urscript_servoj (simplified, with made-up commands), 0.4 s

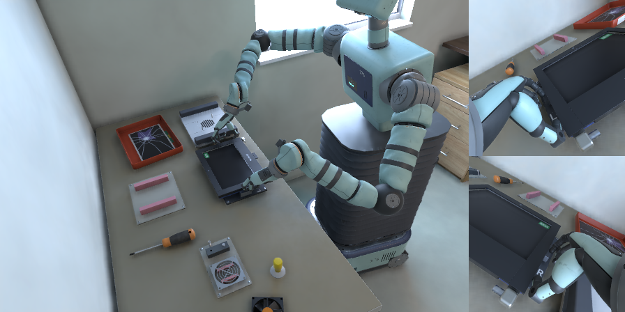R joints 91 54 -90 94 69 -38 86, 607 -77 25, -6 37 -93, 99 17 0, 33, tips 14 8 92, 12 71 92, 5 36 62. L joints 36 40 -16 111 62 -92 81, 563 192 25, 5 -37 -93, -99 -15 0, 33, tips 14 -8 92, 13 -71 92, 5 -37 62. Torso joints 174. Base. Camera 747 937 797, -12 -76 -64, -97 23 -8
right: servoj([1.5801, 0.9468, -1.5756, 1.6434, 1.2048, -0.6567, 1.5074])
right: rq_move(150)
right: set_thumb([0.014, 0.008, 0.092])
right: set_index([0.012, 0.071, 0.092])
right: set_middle([0.005, 0.036, 0.062])
left: servoj([0.6349, 0.6905, -0.2742, 1.9394, 1.0831, -1.6002, 1.4064])
left: rq_move(149)
left: set_thumb([0.014, -0.008, 0.092])
left: set_index([0.013, -0.071, 0.092])
left: set_middle([0.005, -0.037, 0.062])
set_torso([0.174])
set_base([0.000, 0.000, 0.0000])

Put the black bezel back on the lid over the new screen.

right: servoj([1.5745, 0.9554, -1.5707, 1.6476, 1.1950, -0.6580, 1.5203])
right: rq_move(146)
right: set_thumb([0.026, 0.007, 0.092])
right: set_middle([0.005, 0.037, 0.061])
left: servoj([0.6323, 0.6927, -0.2709, 1.9388, 1.0797, -1.5995, 1.4164])
left: rq_move(144)
left: set_thumb([0.025, -0.006, 0.092])
left: set_index([0.013, -0.070, 0.092])
set_base([0.000, 0.000, 0.0002])
